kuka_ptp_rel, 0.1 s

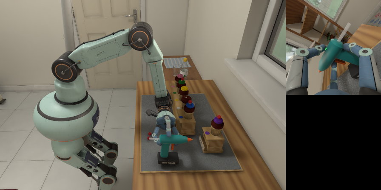R joints 6 53 107 -94 85 -12, 411 -300 899, -3 -100 -5, -2 5 -100, 53, tips 0 -31 146, 31 18 146, -31 20 147. Torso joints 259. Base. Camera 305 -843 1487, 1 83 -56, 100 -3 -3

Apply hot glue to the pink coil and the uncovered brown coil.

PTP_REL {A1 0.06, A2 0.60, A3 -0.39, A4 -0.06, A5 -0.02, A6 0.33}
GRIP(37.6)
SET_middle({middle_x -1.2, middle_y -0.5, middle_z -0.6})
